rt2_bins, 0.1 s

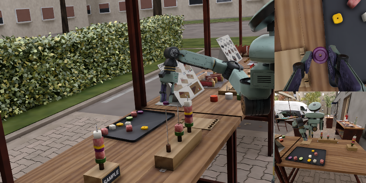R 682 -22 959, 5 28 -96, 99 -15 1, 34. Base. Camera -79 1475 1437, 52 -82 -24, -86 -51 -9

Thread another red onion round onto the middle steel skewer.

0 118 142 137 128 128 122 255 128 128 128
